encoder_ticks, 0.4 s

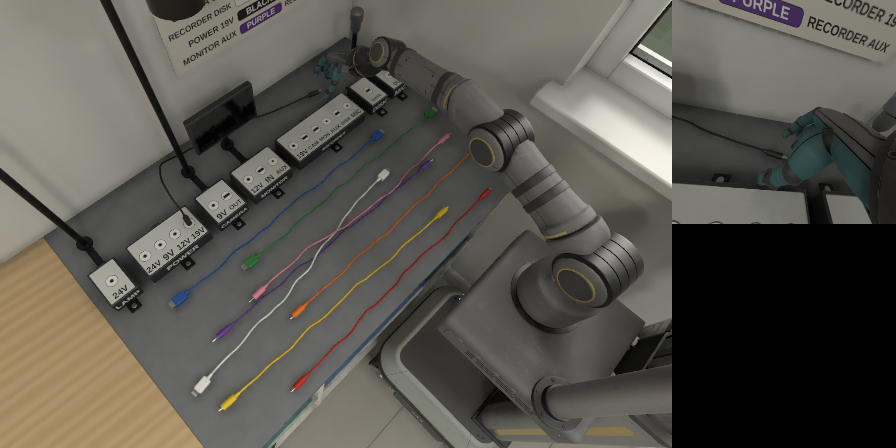R joints 9 70 -2 36 32 32 1, 758 -38 867, 20 45 -87, 93 -36 3, 38, tips 13 4 105, 13 73 106, 5 37 63. Torso joints 493. Base. Camera 205 499 1655, 29 -34 -90, -70 -72 5
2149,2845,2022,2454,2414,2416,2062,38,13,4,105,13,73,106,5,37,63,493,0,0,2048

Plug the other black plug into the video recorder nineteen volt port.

2209,2850,2140,2523,2517,2294,2022,16,13,19,105,13,59,106,5,36,63,493,0,0,2048
